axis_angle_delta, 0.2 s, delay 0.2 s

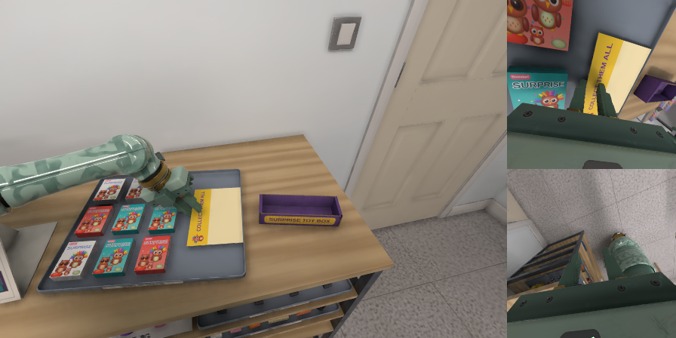R 462 -340 97, 1 0 -100, -89 -45 0, 39. L 462 325 24, 20 -41 -89, 40 -80 45, 20. Base. Head 22 41. Camera 154 31 507, 70 28 -66, 37 -93 0

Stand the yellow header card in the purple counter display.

right position: 0.0 0.0 0.0
left position: 0.0 0.2 0.9; rotation: -0.89 -0.46 -0.01 13.7; gripper: 2.0
base: 0.0 0.0 0.0
